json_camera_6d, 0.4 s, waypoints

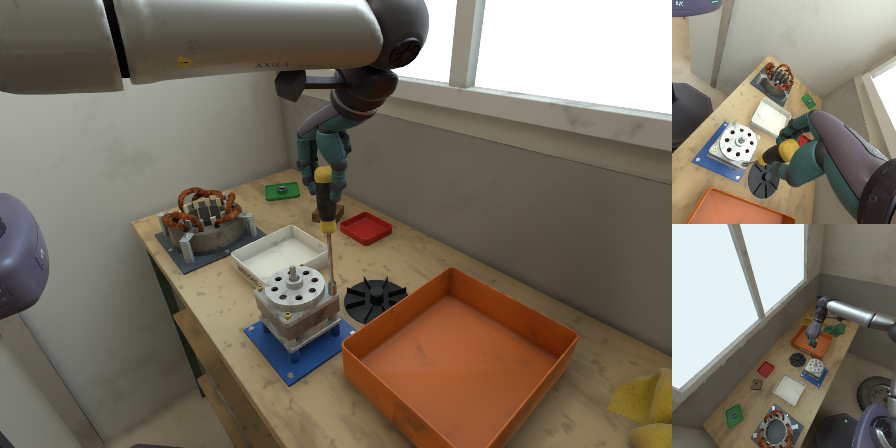R -15 -52 546, 7 86 51, -60 -38 71, 26, tips 14 25 124, 24 65 126, 6 66 125, -10 43 56, -22 41 51. Base. Camera 1360, -5 -86 -51
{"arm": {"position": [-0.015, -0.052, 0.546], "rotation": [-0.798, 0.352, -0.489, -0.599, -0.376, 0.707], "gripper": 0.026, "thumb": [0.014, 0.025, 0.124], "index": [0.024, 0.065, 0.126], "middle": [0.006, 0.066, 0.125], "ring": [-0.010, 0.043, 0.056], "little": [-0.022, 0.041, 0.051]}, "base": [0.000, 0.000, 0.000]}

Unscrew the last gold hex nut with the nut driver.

{"arm": {"position": [-0.016, -0.051, 0.545], "rotation": [-0.546, 0.451, -0.706, -0.837, -0.248, 0.488], "gripper": 0.011, "thumb": [0.015, 0.041, 0.120], "index": [0.022, 0.057, 0.123], "middle": [0.006, 0.059, 0.122], "ring": [-0.011, 0.042, 0.056], "little": [-0.021, 0.041, 0.051]}, "base": [0.000, 0.000, 0.000]}
